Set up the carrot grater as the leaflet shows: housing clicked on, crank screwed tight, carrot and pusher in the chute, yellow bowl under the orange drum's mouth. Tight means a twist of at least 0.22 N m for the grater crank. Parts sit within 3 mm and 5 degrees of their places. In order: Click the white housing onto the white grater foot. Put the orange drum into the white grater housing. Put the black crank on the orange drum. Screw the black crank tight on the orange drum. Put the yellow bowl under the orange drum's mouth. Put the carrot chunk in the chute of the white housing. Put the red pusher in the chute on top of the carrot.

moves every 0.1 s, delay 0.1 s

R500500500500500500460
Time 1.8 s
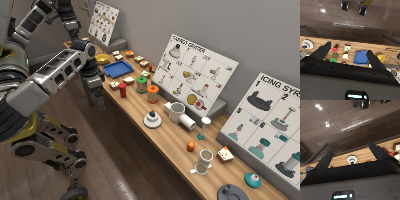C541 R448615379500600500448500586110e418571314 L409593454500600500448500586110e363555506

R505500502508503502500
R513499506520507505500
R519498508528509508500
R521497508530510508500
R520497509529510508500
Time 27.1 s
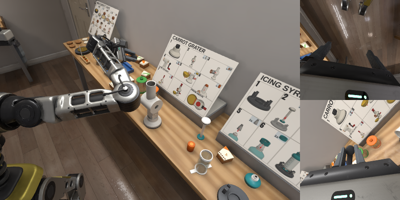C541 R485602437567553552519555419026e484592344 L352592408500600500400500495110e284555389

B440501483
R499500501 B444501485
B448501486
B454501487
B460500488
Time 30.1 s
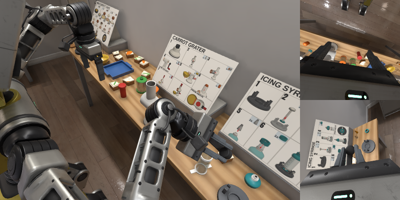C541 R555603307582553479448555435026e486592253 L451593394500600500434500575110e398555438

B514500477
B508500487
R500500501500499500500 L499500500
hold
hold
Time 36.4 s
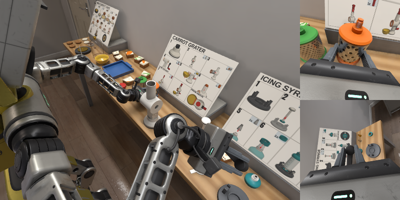C541 R563601302590544493461572443026e479602246 L507657449572538558558512420067e410608452

R522495513523484485500 L491447499519505520500
R520496515523484487500 L487448498521505522500
R517496520525484490500 L482451496521505523500e500451496
R514498524526485493500 L476457492521505523500
R511499529526485496500 L470469489522505523500
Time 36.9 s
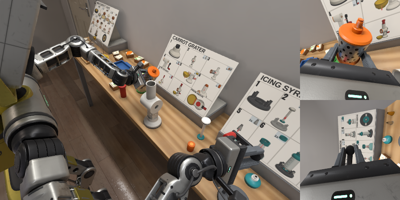C541 R574599311593515534493597476026e474612244 L500629447562542567535561429067e410583451

R508500533526485500500 L468483487521505522500
R504502534523486504500 L472500488519504520500
R500503533520487505500e513492508 L477514489517503518500
R499504533518488507500 L482522489515503517500
R496505534517488509500 L488528489515504516500
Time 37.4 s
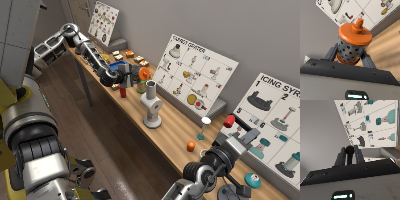C541 R577600329581498559490598517026e481610249 L485627441552538576501589455067e413576446

R494505534516488510500 L492533490515504516500
R491508539516487512500 L496531491513503514500
R486510545516484514500 L502525491510502511500
R481512547515483515500 L504517491506502507500
R479513543512483515500 L503507495502501503500
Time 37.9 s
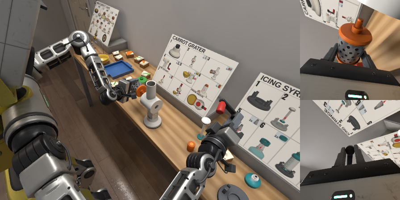C541 R572604351564493577461583540026e488612257 L483642435548532582474594478067e424582437

R475514541508481515500e513490513 L501501498
R471516540505479515500
R465521541502477516500
R462522538498476514500
R460524534495475513500
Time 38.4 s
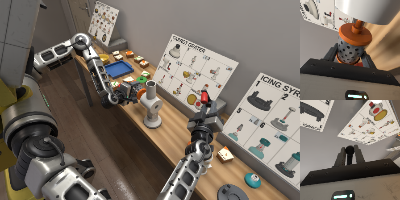C541 R556613374531498595426563525026e496607265 L484643434548532582473594479067e424582437

R458527528492475511500
R457529523489474510500
R456531518487474509500
R456534513486474508500
R457535509487475508500
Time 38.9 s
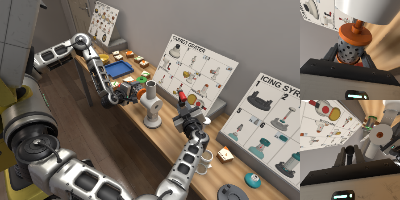C541 R532629387481519596415546474026e502605277 L483643434548532582473594479067e424582437

R461533506489477507500
R469525506492483506500
R479516506495490504500
R489507504
R496502502
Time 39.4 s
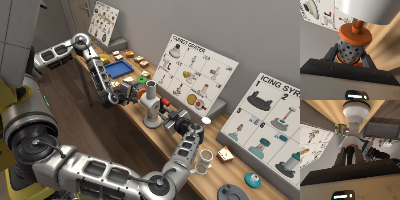C541 R515643391450530581425531442026e505607287 L484643434548532582473594479067e424582437

hold
hold
hold
L505499493
L511499486
L513499482
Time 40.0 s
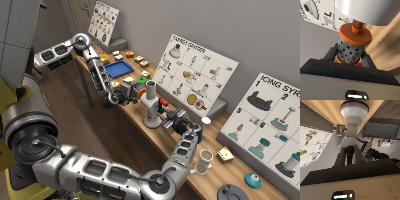C541 R514643391450530581425531442026e505607287 L485643432548532582473594479067e426583435

L512500483501500500500
L511500484
L512499484500500500500
L512500484
L511500485500500500537
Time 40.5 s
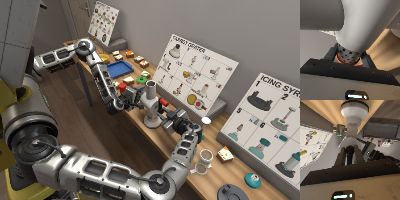C541 R514643391450530581425531442026e505607287 L492643423547532582473594479067e431586426

L507500490
hold
hold
L499500502499502499500
L496500509496512497500
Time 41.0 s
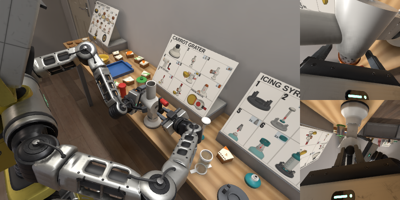C541 R514643391450529581425531442026e505607287 L494643420548532582473594479104e432586425

L493501516494522495500
L491501515493522495500
L493501510495517497500
L496500505497510498500
L498500502499504499460
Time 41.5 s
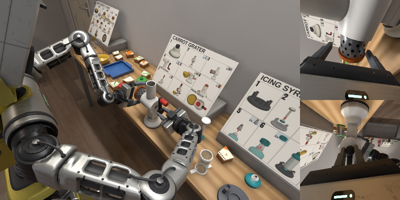C541 R514643391450529581425531442026e505607287 L491643426573534559473594479104e419579442

L500500501500501500460
L500500500500500500460
hold
hold
L500500500500500501460
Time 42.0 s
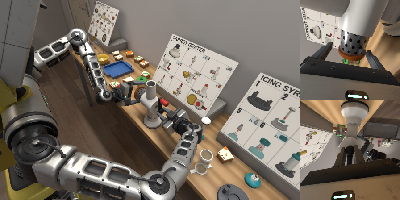C541 R514643391450529581425531442026e505607287 L491643426575534557473594479080e419579442

L500500499500500501490
L500501499500500500490
L501501499500500500490
L504501494
L509500488
